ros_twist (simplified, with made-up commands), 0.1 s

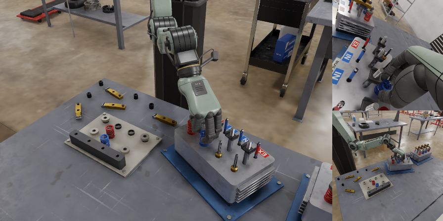R 553 442 146, 3 4 -100, 64 76 5, 21, tips 20 35 149, 31 75 150, 8 75 150, -13 51 67. Base. Camera 1146 661 703, -69 -40 -61, -50 87 -1

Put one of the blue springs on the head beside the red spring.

twist: {linear: {x: 0.000, y: 0.000, z: 0.000}, angular: {x: 0.00, y: 0.00, z: 0.00}}
gripper: {position: 0.021}
thumb: {thumb_x: -0.002, thumb_y: -0.010, thumb_z: -0.006}
index: {index_x: 0.002, index_y: 0.014, index_z: 0.001}
middle: {middle_x: 0.000, middle_y: 0.000, middle_z: 0.000}
ring: {ring_x: 0.000, ring_y: 0.000, ring_z: 0.000}
cmd_vel: {linear: {x: 0.000, y: 0.000}, angular: {z: 0.00}}
